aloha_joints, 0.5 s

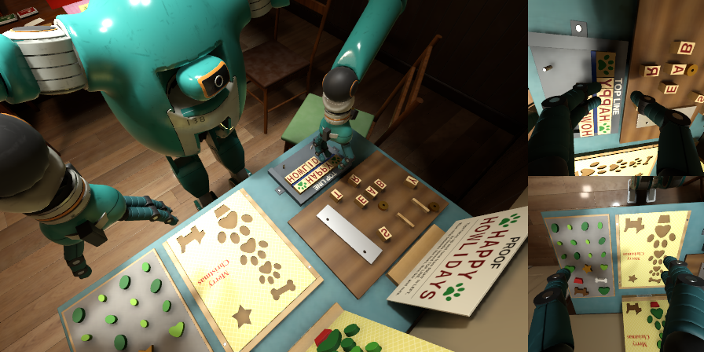R joints 114 91 -90 121 111 -86 -38, 371 -289 265, 0 0 -100, 0 100 0, 126, tips 0 -75 146, 12 74 147, -12 74 147. L joints 95 71 -100 126 -107 62 80, 406 217 76, 19 0 -98, 98 2 19, 41, tips 0 29 146, 12 -28 147, -12 -29 147. Torso joints 476. Base. Camera 617 -188 664, -43 32 -85, 63 78 -3
[1.657, 1.246, -1.741, 2.191, -1.872, 1.074, 1.400, 0.32, 0.000, 0.029, 0.146, 0.012, -0.028, 0.147, -0.012, -0.029, 0.147, 1.988, 1.581, -1.578, 2.115, 1.938, -1.499, -0.660, 1.00, 0.000, -0.075, 0.146, 0.012, 0.074, 0.147, -0.012, 0.074, 0.147, 0.476, 0.000, 0.000, 0.000]

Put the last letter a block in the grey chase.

[1.643, 1.042, -1.691, 1.514, -1.425, 1.159, 0.822, 0.33, 0.000, 0.030, 0.146, 0.012, -0.028, 0.147, -0.012, -0.029, 0.147, 1.983, 1.579, -1.580, 2.115, 1.937, -1.496, -0.661, 1.00, 0.000, -0.075, 0.146, 0.012, 0.074, 0.147, -0.012, 0.074, 0.147, 0.477, 0.000, 0.000, 0.000]
